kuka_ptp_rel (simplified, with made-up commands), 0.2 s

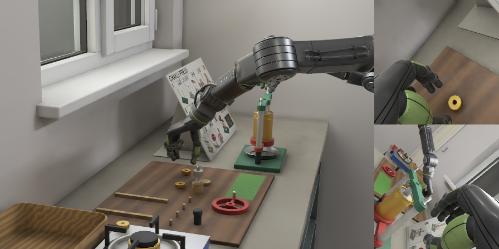R joints 52 27 -34 69 112 -78 -80, 549 -78 207, 11 58 -81, -15 81 56, 30, tips 15 25 124, 21 70 125, 4 70 125, -12 70 122, -28 72 109. L joints 90 56 -118 87 57 -34 56, 574 346 66, 1 0 -100, -100 -2 -1, 46, tips 15 -16 125, 24 -78 126, 6 -77 125, -10 -40 66, -22 -39 59. Torso joints 407. Base. Camera -393 1657 588, 57 -78 -25, -80 -60 2

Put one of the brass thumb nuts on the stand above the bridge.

R: GRIP(30.1)
L: PTP_REL {A1 -0.11, A2 -0.64, A3 -1.32, A4 -0.64, A5 -0.80, A6 1.18, A7 1.36}
L: GRIP(46.8)
